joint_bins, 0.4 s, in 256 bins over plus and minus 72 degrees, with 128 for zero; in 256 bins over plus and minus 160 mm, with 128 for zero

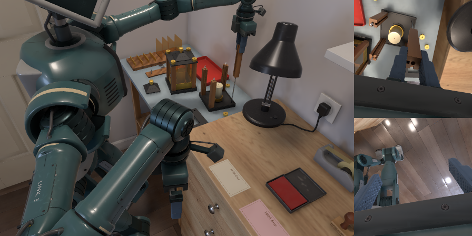R joints 107 92 -82 135 -72 108 -134, 269 -349 1075, 0 -1 -100, 0 -100 1, 110. L joints 99 28 -87 46 92 -100 28, 618 277 1076, 1 -3 -100, 17 -99 3, 19. Torso joints 408. Base. Camera 235 -692 1597, 9 74 -67, 99 -13 0

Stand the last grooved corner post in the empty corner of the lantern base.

128 128 128 128 128 128 128 255 125 129 124 131 129 133 130 22 128 128 128 128
